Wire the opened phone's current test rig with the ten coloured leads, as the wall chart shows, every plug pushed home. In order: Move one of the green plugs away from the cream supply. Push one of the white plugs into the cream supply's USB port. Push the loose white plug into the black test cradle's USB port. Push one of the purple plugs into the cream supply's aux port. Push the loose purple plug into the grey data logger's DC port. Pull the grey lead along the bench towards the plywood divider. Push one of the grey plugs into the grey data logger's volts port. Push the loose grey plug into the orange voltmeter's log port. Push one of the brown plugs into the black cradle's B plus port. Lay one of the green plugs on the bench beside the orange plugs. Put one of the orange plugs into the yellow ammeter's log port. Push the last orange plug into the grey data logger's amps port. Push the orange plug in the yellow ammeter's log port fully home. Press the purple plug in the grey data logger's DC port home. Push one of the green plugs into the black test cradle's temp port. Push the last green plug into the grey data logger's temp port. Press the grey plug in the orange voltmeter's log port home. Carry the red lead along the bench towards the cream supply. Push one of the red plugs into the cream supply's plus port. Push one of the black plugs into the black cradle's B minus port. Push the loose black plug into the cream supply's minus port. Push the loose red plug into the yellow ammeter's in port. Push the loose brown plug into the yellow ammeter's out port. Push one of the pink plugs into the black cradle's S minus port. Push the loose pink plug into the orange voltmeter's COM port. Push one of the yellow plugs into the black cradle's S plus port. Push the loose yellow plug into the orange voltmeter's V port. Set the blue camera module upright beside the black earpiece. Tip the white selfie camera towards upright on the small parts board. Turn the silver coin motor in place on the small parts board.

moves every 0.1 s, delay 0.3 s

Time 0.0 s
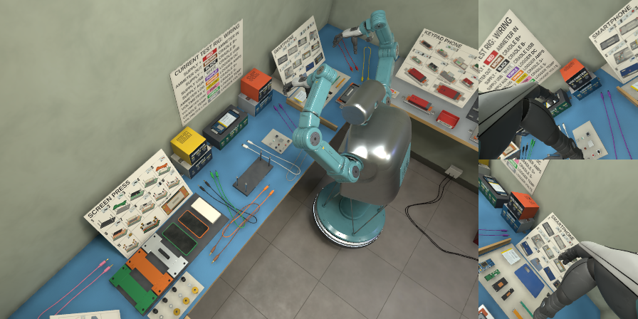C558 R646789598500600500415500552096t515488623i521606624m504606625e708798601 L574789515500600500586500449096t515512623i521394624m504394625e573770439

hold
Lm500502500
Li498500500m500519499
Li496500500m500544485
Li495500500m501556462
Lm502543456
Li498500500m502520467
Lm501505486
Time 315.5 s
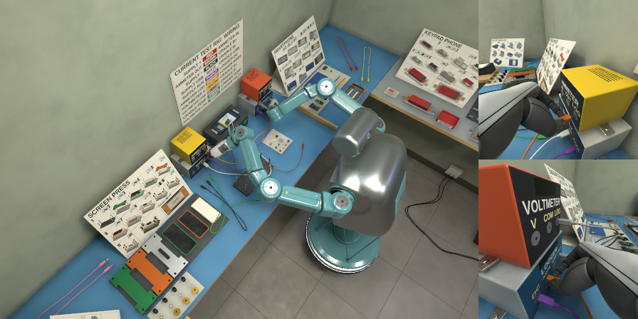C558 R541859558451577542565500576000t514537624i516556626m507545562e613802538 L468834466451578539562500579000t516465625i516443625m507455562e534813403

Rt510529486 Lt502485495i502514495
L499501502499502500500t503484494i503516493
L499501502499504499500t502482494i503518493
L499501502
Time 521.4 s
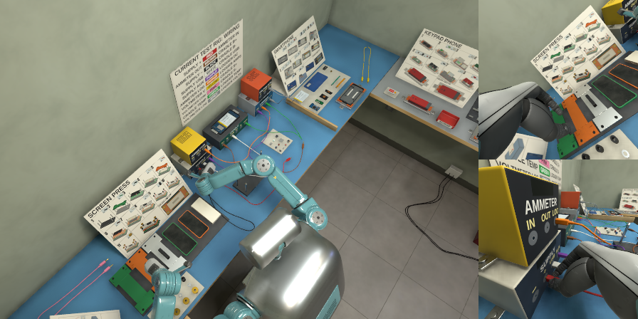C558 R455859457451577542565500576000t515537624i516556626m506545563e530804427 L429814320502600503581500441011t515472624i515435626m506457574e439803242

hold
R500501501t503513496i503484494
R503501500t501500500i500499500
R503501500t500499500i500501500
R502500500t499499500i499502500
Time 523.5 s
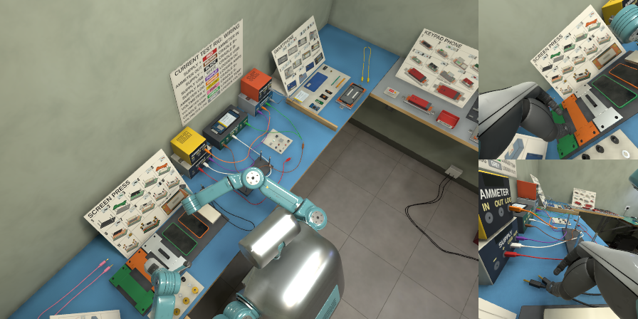C558 R464856425478586545590499544009t515530624i515564626m507544574e517802412 L428814320502600503581500441011t515472624i515435626m506457574e439803242

R492506512500498500500e500513505
R489511518499497500500e498515504
R486513521500496501500e498513502
R489513516
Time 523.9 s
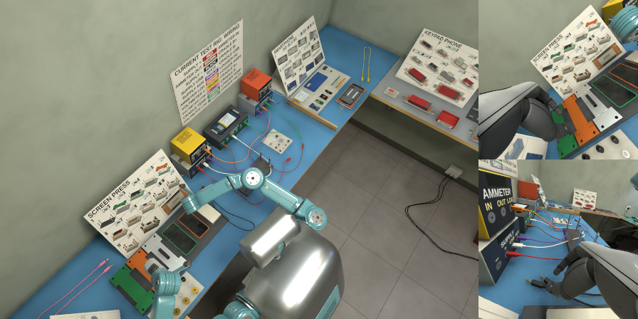C558 R462857428478587545589500545009t515530624i515564626m507544574e517805413 L428814320502600503581500441011t515472624i515435626m506457574e439803242

R493513510500498500500
R497513505
R500511502
R503507497
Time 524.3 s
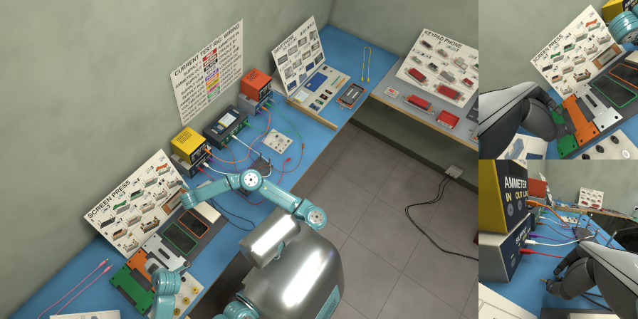C558 R458862434476587544587500548009t515530624i515564626m507544574e516810413 L428814320502600503581500441011t515472624i515435626m506457574e439803242

R505503495
R504501496
Ri500499499
R500501499500500500500
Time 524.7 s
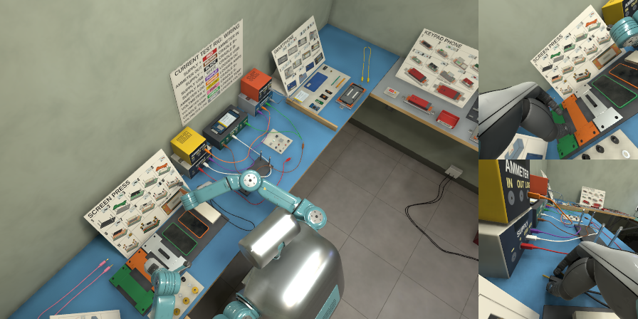C558 R459865434476587544587500549009t515530624i515564626m507544574e516811414 L428814320502600503581500441011t515472624i515435626m506457574e439803242

hold
hold
R502501498
R503501496t498499500
R502500496
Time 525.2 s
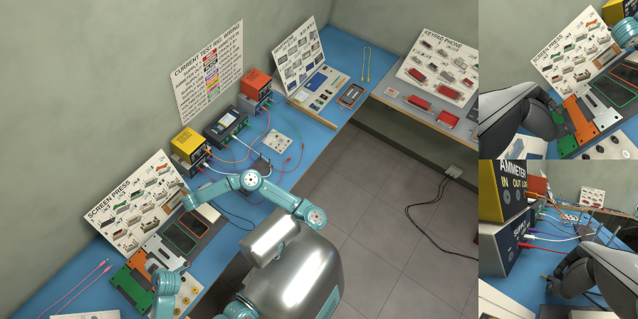C558 R459866434475587544587500549008t516531624i516563625m507544574e516811414 L428814320502600503581500441011t515472624i515435626m506457574e439803242

Rt497499500
hold
hold
Rt499504500i500497500
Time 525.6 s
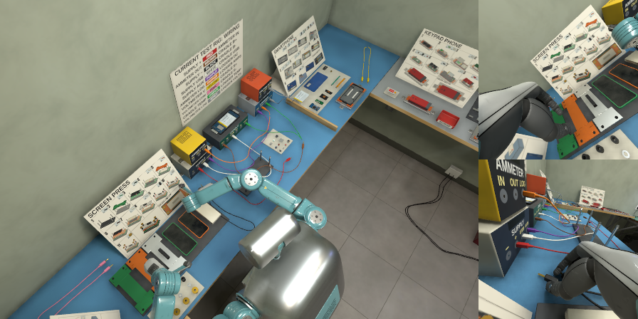C558 R460866432475587544587500549008t516530624i516563625m507544574e517811415 L428814320502600503581500441011t515472624i515435626m506457574e439803242

Ri500497501
Rt500505500
Rt499505500i500496500
Rt499505500i500494500
Rt499505500
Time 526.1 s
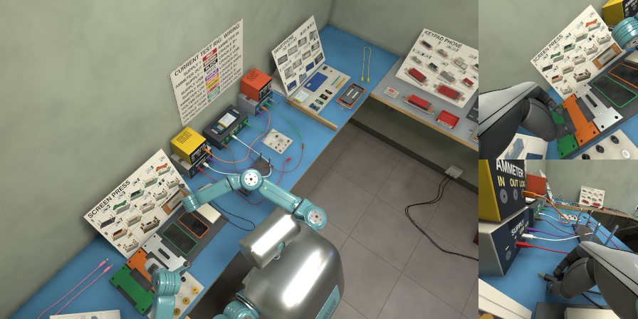C558 R460865432475587544587500549005t516533624i516561626m507544574e517811414 L428814320502600503581500441011t515472624i515435626m506457574e439803242

Rt500504498i501496498
Rt500511496i502490496m500500498
Rt501518493i503484493m500500497
Rt501513496i502488496
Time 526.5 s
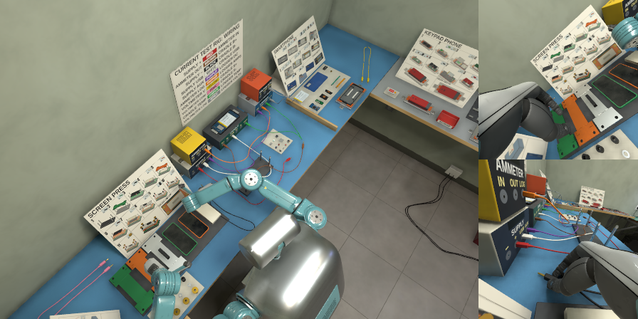C558 R460865432475587544587500549001t516535625i516558626m507544574e517811414 L428814320502600503581500441011t515472624i515435626m506457574e439803242

Rt500507498i501493498m500500497
Rm500500497
Rm500500497
Ri501492497m500500497
